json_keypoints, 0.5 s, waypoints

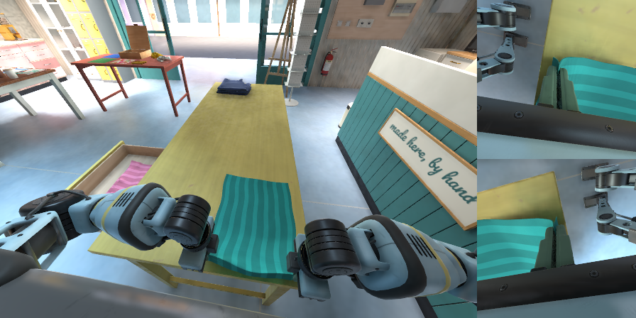R 288 -125 869, 0 0 -100, -100 0 0, 2. L 299 126 869, 0 -1 -100, 100 1 0, 3. Base. Head 9 43. Camera 170 12 1369, 72 11 -68, 15 -99 0
{"right": {"points": [288.5, -126.0, 988.6, 299.5, -125.4, 868.6, 277.0, -125.4, 868.6]}, "left": {"points": [299.5, 127.5, 989.3, 310.5, 126.6, 869.2, 287.7, 126.4, 869.3]}, "base": [0.0, 0.0, 0.000], "head": [0.149, 0.749]}

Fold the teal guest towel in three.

{"right": {"points": [319.0, -126.6, 1007.9, 329.1, -126.4, 887.9, 309.1, -126.3, 887.9]}, "left": {"points": [329.9, 124.9, 1008.4, 342.1, 124.7, 888.4, 317.7, 124.7, 888.4]}, "base": [-0.1, 0.2, 0.000]}
